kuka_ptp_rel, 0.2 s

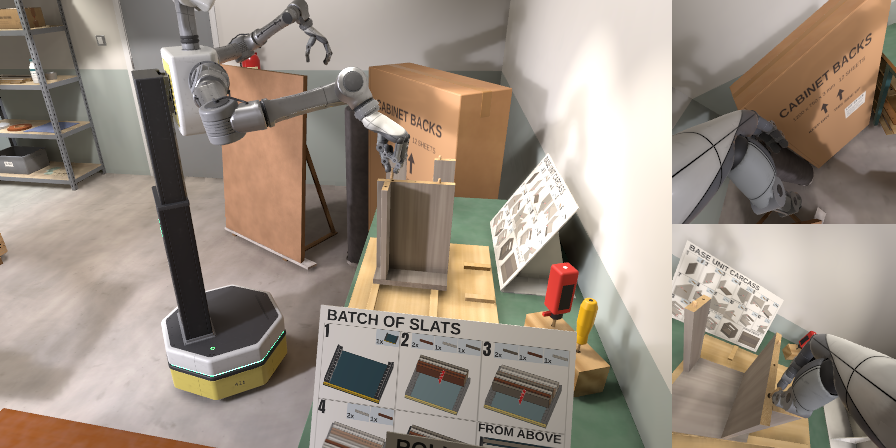R joints -27 83 36 90 61 -73 42, 398 -848 1076, 0 0 -100, 62 -78 -1, 0, tips 17 40 134, 17 61 136, 7 48 73, -11 44 65. L joints 67 65 -34 108 78 -96 43, 650 293 1187, -17 0 -98, -97 16 17, 67, tips 12 -9 134, 25 -93 135, 7 -93 136, -12 -93 132. Torso joints 857. Base. Camera -192 -1860 1509, 35 82 -45, 91 -40 -3

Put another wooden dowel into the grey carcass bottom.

R: PTP_REL {A1 0.20, A2 0.11, A3 -0.30, A4 -0.15, A5 0.02, A6 0.11, A7 0.05}
R: GRIP(0.1)
